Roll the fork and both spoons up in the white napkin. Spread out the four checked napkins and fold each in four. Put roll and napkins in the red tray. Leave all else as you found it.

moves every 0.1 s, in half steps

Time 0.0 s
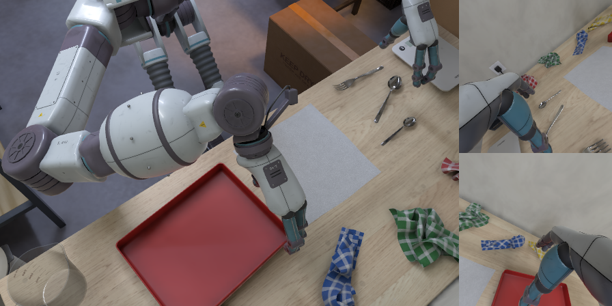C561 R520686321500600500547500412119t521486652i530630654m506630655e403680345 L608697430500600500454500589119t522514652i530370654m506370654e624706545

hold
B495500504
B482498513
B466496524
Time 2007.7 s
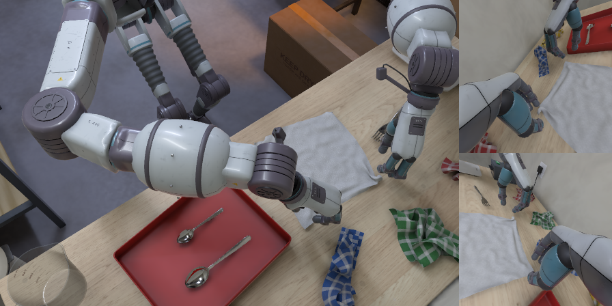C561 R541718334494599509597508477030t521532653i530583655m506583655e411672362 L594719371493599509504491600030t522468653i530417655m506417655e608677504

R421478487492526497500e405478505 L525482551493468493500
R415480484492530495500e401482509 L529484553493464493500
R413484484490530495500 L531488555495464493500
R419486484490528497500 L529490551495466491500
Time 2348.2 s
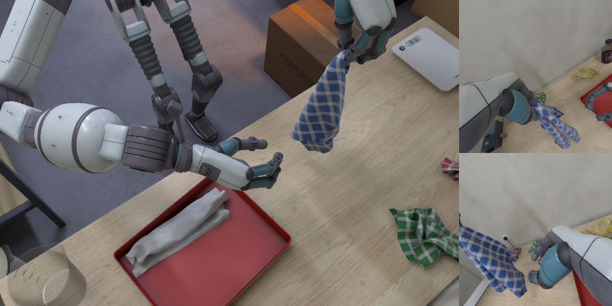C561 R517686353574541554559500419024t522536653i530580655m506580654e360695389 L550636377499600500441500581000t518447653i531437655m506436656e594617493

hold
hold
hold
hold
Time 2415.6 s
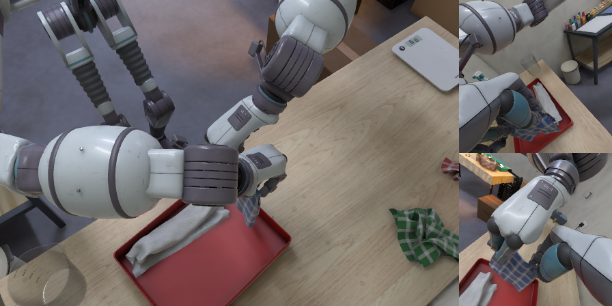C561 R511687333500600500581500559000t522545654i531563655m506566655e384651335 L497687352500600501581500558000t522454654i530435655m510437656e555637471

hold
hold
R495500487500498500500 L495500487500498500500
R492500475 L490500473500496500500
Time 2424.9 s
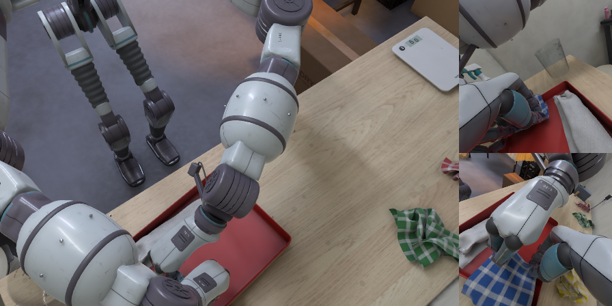C561 R481721285485598486571520567000t522545654i531563655m506566655e384659336 L465721302485598486571520567000t521454654i530435655m510437656e528663432

R520522522493500507500 L520524520495500508500
R522522522493500505500 L520520520493500507500
R522520522493500505500 L524520522493500507500e523526536
R524518524493500507500 L526518525493500507500
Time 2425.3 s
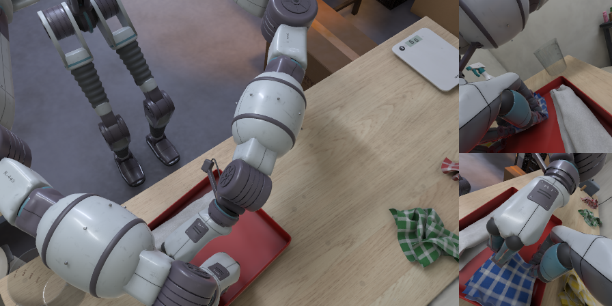C561 R486725289481596482570527566000t522545654i531563655m506566655e387660337 L469725306480596482570527566000t521454654i530435655m510437656e532669438

R526514527493500507500 L528516527493500507500
R526514525493500505500e520494504 L526516527493500505500
R522510520496500504500 L522512520495500506500
R517506516496500504500 L515508513498500504500
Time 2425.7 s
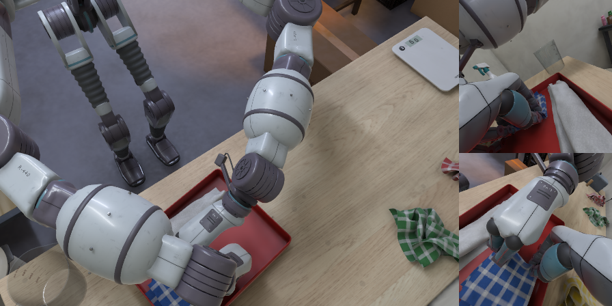C561 R491728295476594477569533565000t522545654i531563655m506566655e391660338 L475728311476594477568533565000t521454654i530435655m510437656e536675446

R507504509 L507504507
L502502502
hold
hold
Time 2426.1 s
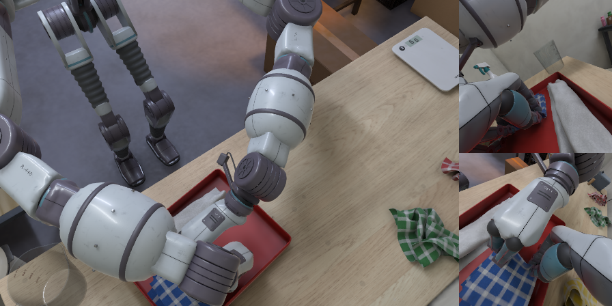C561 R492729295475594476568534565000t522545654i531563655m506566655e392660338 L475729312475594477568534565000t521454654i530435655m510437656e537676447

hold
hold
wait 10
Rt503531487i498482491m500492495 Lt503470488i498517492m496510494
Rt501512495i499500499m500502498 Lt501489495i499501497m496497497
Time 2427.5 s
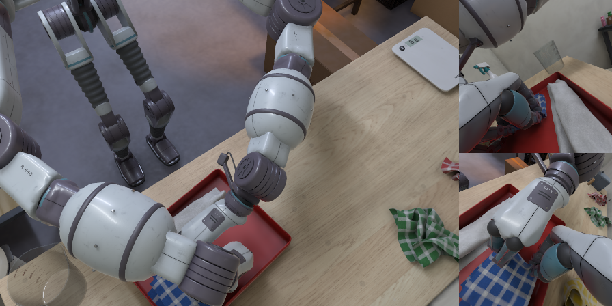C561 R492729295475594476568534565000t522545654i530564655m506566655e392660338 L475729312475594477568534565000t521454654i529435655m509437656e537676447

Rt500496499i499511500m500511500 Lt501505499i500489500m498488499
Rt500491500i500515500m500511500 Lt501510500i502488500m500485500
Rt500488500i500514499m500510500 Lt501513501i501488500m500487501
Rt500494500i500506499m500504500 Lt500507500i500495500m499495500
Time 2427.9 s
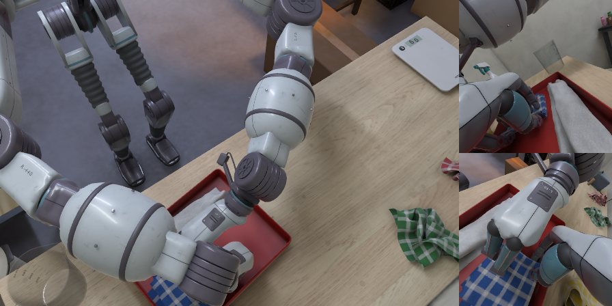C561 R492729295475594476568534565019t521539653i530578655m506578654e392660338 L475729312475594477568534565018t521461653i530422654m506423654e537676447

Lt500502500i500499500
Ri500498500m500499500 Li500501500m500501500
R502500500 Li500501500
hold
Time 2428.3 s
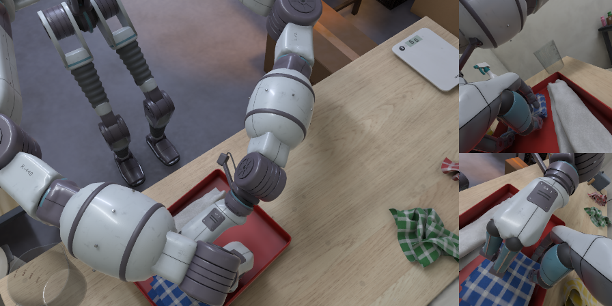C561 R492729295475594476568534565021t522537653i530578654m506579654e392660338 L475729312475594477568534565021t521463653i530421654m506422654e537676447

L502500502
hold
R500500502
hold
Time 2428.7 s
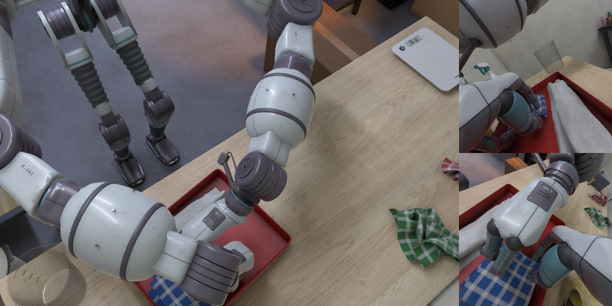C561 R492729295475594476568534565021t522537653i530578654m506578654e392660338 L476729312475594477568534565021t521463653i530422654m506422654e537676448

hold
hold
R502500500
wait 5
R498500500
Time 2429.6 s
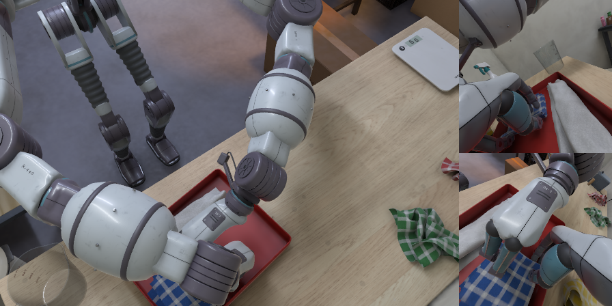C561 R492729295475594476568534565021t522537653i530578654m506578654e393660338 L476729312475594477568534565021t521463653i530422654m506422654e537676448

hold
hold
hold
R506500505 L506498505
R511500511 L511498511
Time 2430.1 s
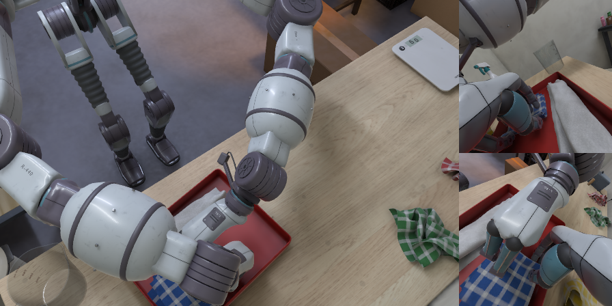C561 R492729296475594476568534565021t522537653i530578654m506578654e393660338 L476728312475594477568534565021t521463653i530422654m506422654e537676448

R518500518 L518498518
R520498520 L520500520
R522498522 L520498520e514500521
R522496520 L520498520e516496522
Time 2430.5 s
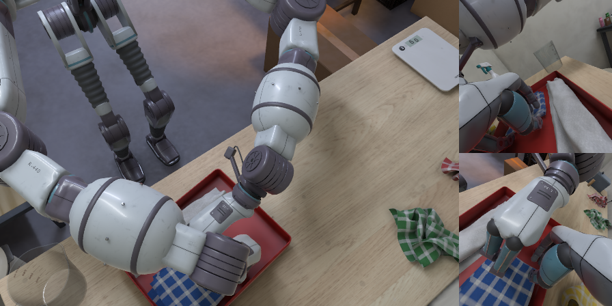C561 R496728299475594476568534565021t522537653i530578654m506578654e395660339 L479728316475594477568534565021t521463653i530422654m506422654e540676452

R520494518 L520494518e514492519
R517490516502500498500 L517492516
R513484513504500496500 L515484513502500498500
R511482513504500496500 L511482513504500496500
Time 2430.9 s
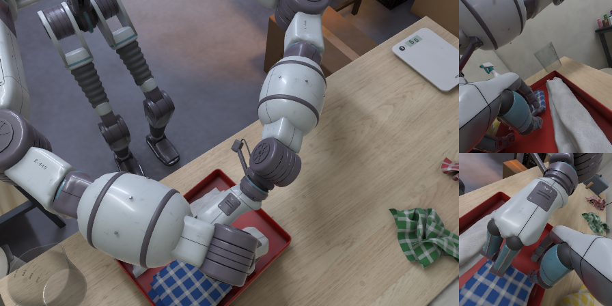C561 R500727303476594477568533565021t522537653i530578654m506578654e397660340 L483727319476594477568534565021t521463653i530422654m506422654e543675456

R507478507505500494500 L507474507505500494500
R504474504505500494500 L506474505507500495500
R502472502507500495500 L504472502507500495500
R502470502507500495500 L502470500507500495500
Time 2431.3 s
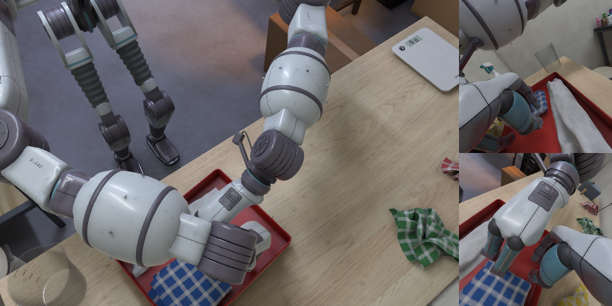C561 R501721305480596481570528566021t522537653i530578654m506578654e396659339 L485721321480596481570528566021t521463653i530422654m506422654e544669455

R502476500504500496500e494486495 L500474500505500494500e503466492
R500480500502500496500 L500478500e503472492
R500488500 L500488502502500498500
hold
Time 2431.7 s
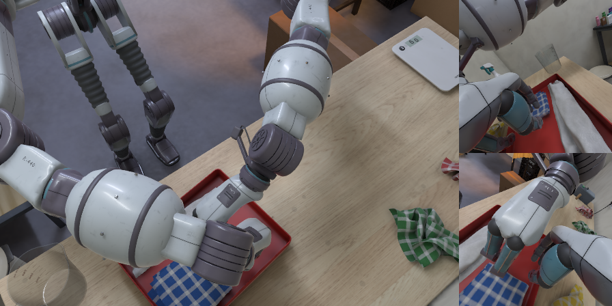C561 R502717305483597483570524567021t522537653i530578654m506578654e395656339 L486716321482597483570524567021t521463653i530422654m506422654e545663454

hold
hold
hold
L500500500
R500498498500502500500t500498500i500503500m500503500 L502498502t500501500i500498500m500498500
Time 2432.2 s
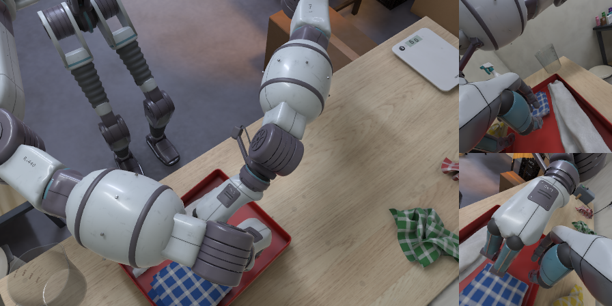C561 R502717305483597483570524567021t522537653i530578654m506578654e395656339 L486717321482597484570524567021t521463653i530422654m506422654e545663454

R501490490502508498500t500495500i500505500m500505500 L512488517502494498500
R502480478504514496500t500496500 L525476536505486494500
R503470468505522494500 L537464554507478493500t500501500
R503466464505526492500 L544458564507474493500e540430566
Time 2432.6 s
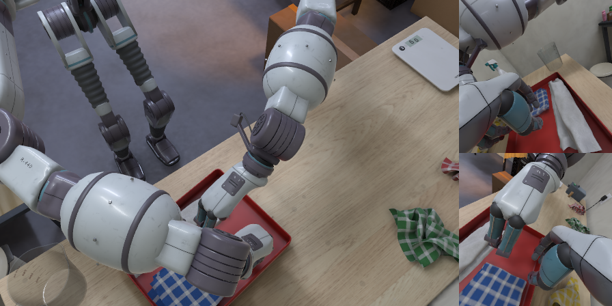C561 R502713301483598487577521560030t521533653i530583654m506583654e395655339 L490713328487598485565520574024t521464653i530420654m506420654e550657461

R502468462505530490500 L550456569507472495500e539428576
R502476462505530490500 L550458565508470497500e531436571
R499486464505526492500 L549466557508472501500e526454569
R501496468503524492500 L548470549506474505500e520468562
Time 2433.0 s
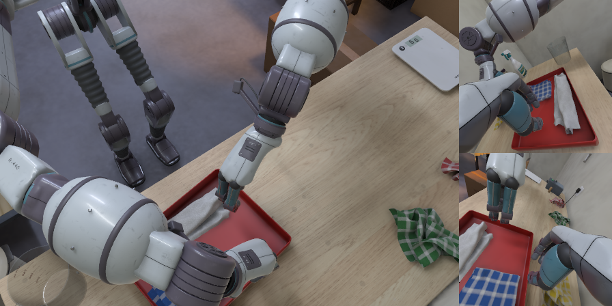C561 R503708293487599494589514543030t521533653i530583654m506583654e393654338 L501704341493599488548514587024t521464653i530420654m506420654e557644476

R501502472501522494500 L546476545507474509500e517478558
R500502474501522494500 L544476542507474511500e515482558
R500500476501522492500 L544478542509476515500e511486551
R500502476501522492500 L544478540508476517500
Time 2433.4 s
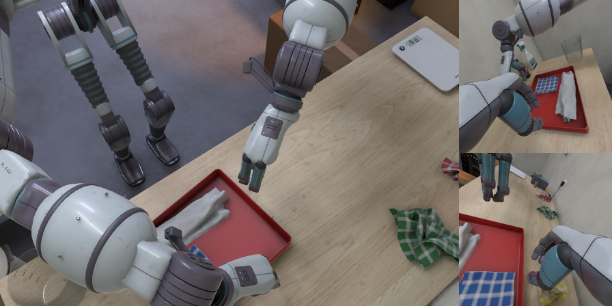C561 R503708288490599497595510530030t521533653i530583654m506583654e390655337 L509700350488599490532513594024t521464653i530420654m506420654e560640489

R500502476501520492500 L545478538508474519500
R500506478501520494500 L543484538510474521500
R500504478501520494500 L545484536510476521500
R502504480501520494500 L545484536510476521500
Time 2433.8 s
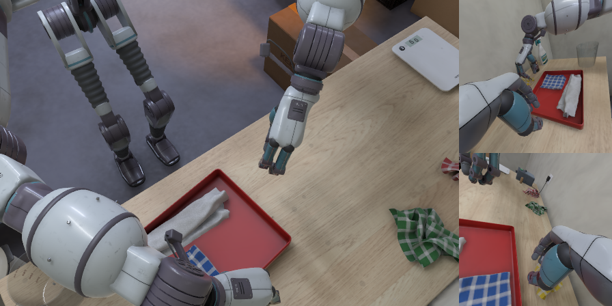C561 R503709283495600499599505514030t521533653i530583654m506583654e386656336 L519695359474596493510510599024t521464653i530420654m506420654e562640500

R500506480501520494500 L545484538508476523500e505498553
R500504482501520494500 L545484536508476523500e503496551
R500504482500520496500 L547486537508478523500e502498546
R502502484500518496500 L547484535506480523500
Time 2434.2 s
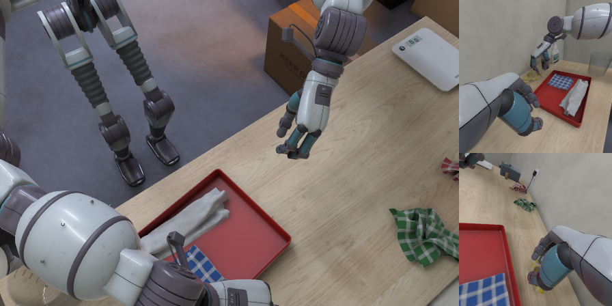C561 R503710280499600500600501501030t521533653i530583654m506583654e383657336 L527692366462592493493504600024t521464653i530420654m506420654e563639510

R501508486500518498500 L549490537504480520500
R501506486498518498500 L553488537502482520500
R501504486498518498500 L555488539500482520500
R499508488500518500500 L556488543498480522500
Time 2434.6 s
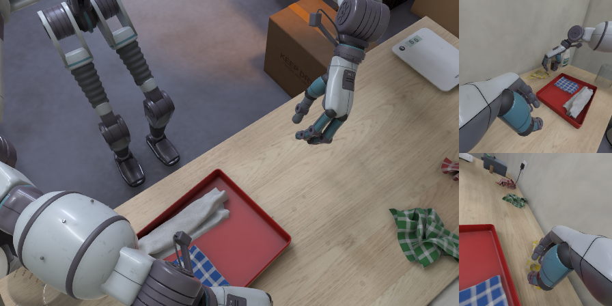C561 R504711276500600500599500486030t521533653i530583654m506583654e381657335 L538688374448584488477500597024t521464653i530420654m506420654e563642521

R501510488500518500500e494492497 L560488546494480524500e494510566
R501510488498518500500 L564490548492478525500e492510568
R501512486498518500500 L566490550490478525500e489514569
R501512488500518500500 L564490550488478525500e485520573
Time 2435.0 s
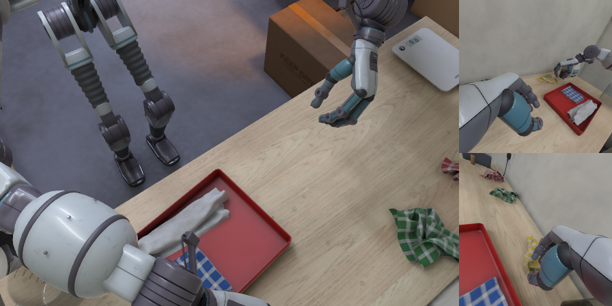C561 R504713273500600500596500473030t521533653i530583654m506583654e381656335 L551685383437573475463499593024t521464653i530420654m506420654e561644535

R501514490500518500500 L562492550486476525500e483518571
R503510490500518500500 L560490548484476525500e482514567
R501520492500516500500 L556496547486478525500e482516559
R503510490498514500500 L554494541486480523500e483512553
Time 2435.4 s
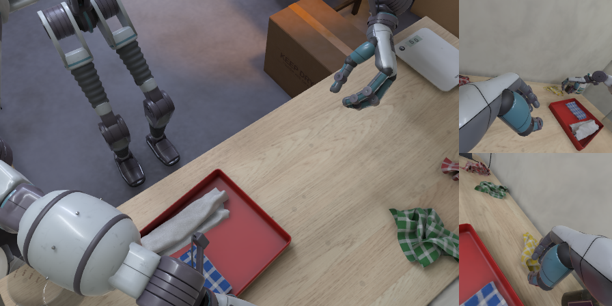C561 R504716272500600501592500462030t521533653i530583654m506583654e381656335 L562683392431560459449501586024t521464653i530420654m506420654e557648549

R501514492500514500500 L547496539488482521500e486508541
R501512494500512500500 L541496532488484519500e486506537
R501508494500508500500 L532498525489486515500e489506527
R500506496500506500500 L522500520491490511500e492506519
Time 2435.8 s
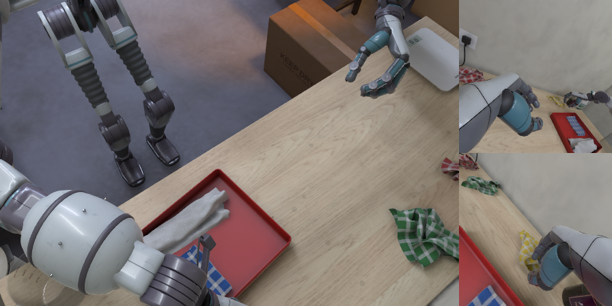C561 R504718270500600500588500453030t521533653i530583654m506583654e381656335 L572681398430545445438500579024t521464653i530420654m506420654e555649557

L511500511e495500514
hold
hold
hold
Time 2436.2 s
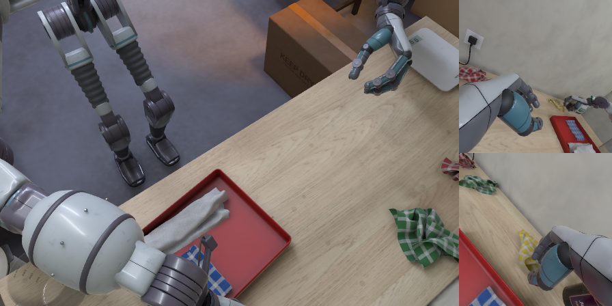C561 R504719270500600500588500452030t521533653i530583654m506583654e381656335 L574681400430541441436500577024t521464653i530420654m506420654e554649558

hold
hold
R500512500
R500526500
R500538502
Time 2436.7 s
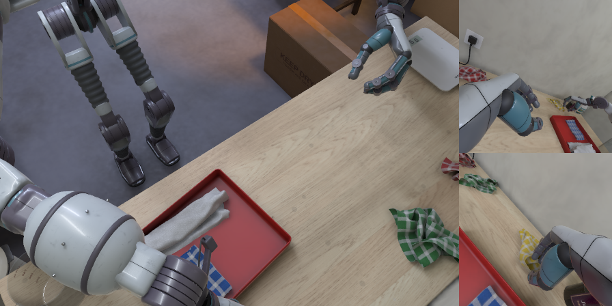C561 R504721270500600500588500452030t521533653i530583654m506583654e382658335 L574681400430541442436500577024t521464653i530420654m506420654e554649558

R500542502
R500538502
R500528500
R500516500
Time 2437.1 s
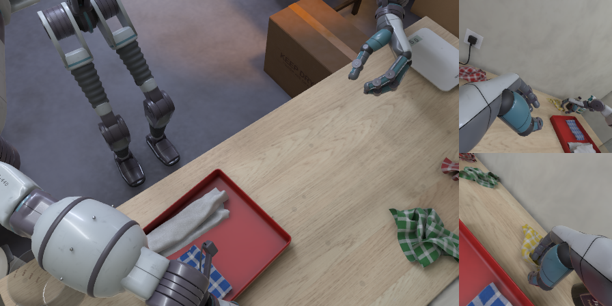C561 R504728270500600500588500452030t521533653i530583654m506583654e382662336 L574681400430541442436500577024t521464653i530420654m506420654e554649558

hold
hold
hold
Rt500503500i500497500m500497500
Rt500505500i500496500m500495500
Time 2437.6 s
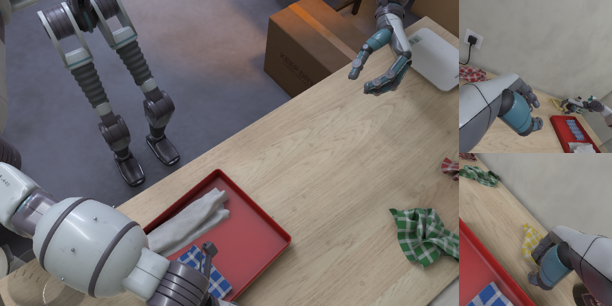C561 R504730270500600500588500452027t522534653i530582654m506582654e382662336 L574681400430541442436500577024t521464653i530420654m506420654e554649558

Ri500496500
Rt500503500i500495500m500495500
Rt500503500i500495500m500495500
Rt500503500i500495500m500495500
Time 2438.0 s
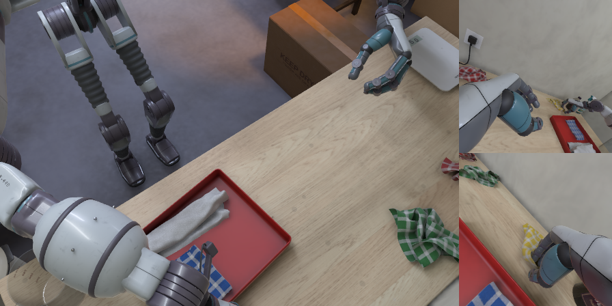C561 R504730270500600500588500452016t522539653i530576655m506575654e382662336 L574681400430541442436500577024t521464653i530420654m506420654e554649558

Rt500503500i500495500m500495500
Rt500503500i500495500m500495500
Rt499503500i500495500m500495500
Rt499503500i500495500m500495500
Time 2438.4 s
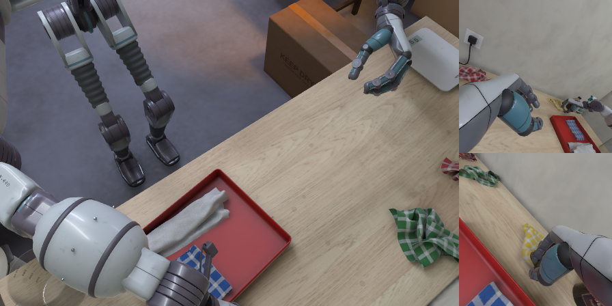C561 R504730270500600500588500452006t521543653i530570655m506569655e382662336 L574681400430541442436500577024t521464653i530420654m506420654e554649558

Rt500504500i500495500m500495500
Rt500504500i500494500m500495500
Rt500504500i500494500m500495500
Rt500504500i500494499m500495500
